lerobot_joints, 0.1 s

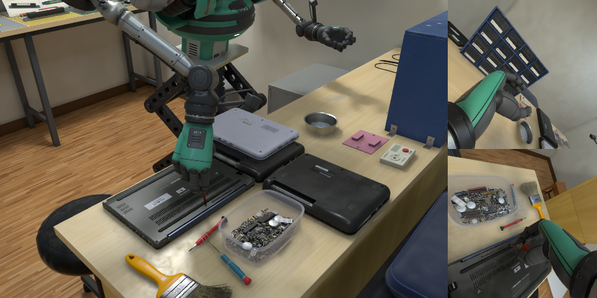R joints 32 108 -52 112 -108 61 -95, 338 -534 84, -21 21 -95, 39 -88 -28, 10, tips 16 32 124, 24 58 125, 6 56 125, -10 44 56, -22 42 50. L joints -66 59 31 138 41 22 95, 363 212 207, 37 -93 -2, -93 -36 -3, 42, tips 15 -18 124, 23 -75 126, 6 -75 125, -10 -40 66, -21 -39 60. Torso joints 228. Base. Camera 765 -1092 584, -47 72 -51, 84 54 -2
{"right_j1.pos": 31.9, "right_j2.pos": 108.1, "right_j3.pos": -51.8, "right_j4.pos": 112.4, "right_j5.pos": -108.3, "right_j6.pos": 61.1, "right_j7.pos": -95.4, "right_grip.pos": 10, "right_thumb_x.pos": 15.6, "right_thumb_y.pos": 32.4, "right_thumb_z.pos": 124.1, "right_index_x.pos": 23.8, "right_index_y.pos": 58.0, "right_index_z.pos": 125.3, "right_middle_x.pos": 6.1, "right_middle_y.pos": 56.3, "right_middle_z.pos": 124.8, "right_ring_x.pos": -10.1, "right_ring_y.pos": 44.0, "right_ring_z.pos": 55.9, "right_little_x.pos": -21.6, "right_little_y.pos": 42.3, "right_little_z.pos": 50.4, "left_j1.pos": -66.0, "left_j2.pos": 58.5, "left_j3.pos": 31.2, "left_j4.pos": 137.5, "left_j5.pos": 40.9, "left_j6.pos": 22.1, "left_j7.pos": 94.9, "left_grip.pos": 44, "left_thumb_x.pos": 14.5, "left_thumb_y.pos": -18.1, "left_thumb_z.pos": 124.5, "left_index_x.pos": 23.2, "left_index_y.pos": -74.8, "left_index_z.pos": 125.6, "left_middle_x.pos": 5.9, "left_middle_y.pos": -74.9, "left_middle_z.pos": 125.4, "left_ring_x.pos": -10.2, "left_ring_y.pos": -40.4, "left_ring_z.pos": 66.1, "left_little_x.pos": -21.4, "left_little_y.pos": -38.8, "left_little_z.pos": 59.6, "t1.pos": 227.9, "forward.pos": 0.0, "left.pos": 0.0, "turn_left.pos": 0.0}

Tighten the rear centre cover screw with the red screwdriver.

{"right_j1.pos": 31.5, "right_j2.pos": 106.0, "right_j3.pos": -50.4, "right_j4.pos": 111.2, "right_j5.pos": -107.6, "right_j6.pos": 66.4, "right_j7.pos": -86.9, "right_grip.pos": 1, "right_thumb_x.pos": 16.0, "right_thumb_y.pos": 48.4, "right_thumb_z.pos": 119.1, "right_index_x.pos": 22.2, "right_index_y.pos": 48.2, "right_index_z.pos": 121.3, "right_middle_x.pos": 6.0, "right_middle_y.pos": 51.5, "right_middle_z.pos": 122.9, "right_ring_x.pos": -9.9, "right_ring_y.pos": 43.6, "right_ring_z.pos": 55.7, "right_little_x.pos": -21.2, "right_little_y.pos": 42.4, "right_little_z.pos": 50.5, "left_j1.pos": -65.9, "left_j2.pos": 58.5, "left_j3.pos": 31.1, "left_j4.pos": 137.6, "left_j5.pos": 40.9, "left_j6.pos": 21.9, "left_j7.pos": 94.9, "left_grip.pos": 44, "left_thumb_x.pos": 14.6, "left_thumb_y.pos": -18.2, "left_thumb_z.pos": 124.5, "left_index_x.pos": 23.2, "left_index_y.pos": -74.9, "left_index_z.pos": 125.5, "left_middle_x.pos": 5.9, "left_middle_y.pos": -75.0, "left_middle_z.pos": 125.4, "left_ring_x.pos": -10.2, "left_ring_y.pos": -40.5, "left_ring_z.pos": 65.6, "left_little_x.pos": -21.1, "left_little_y.pos": -38.8, "left_little_z.pos": 59.6, "t1.pos": 227.8, "forward.pos": 0.0, "left.pos": 0.0, "turn_left.pos": 0.0}
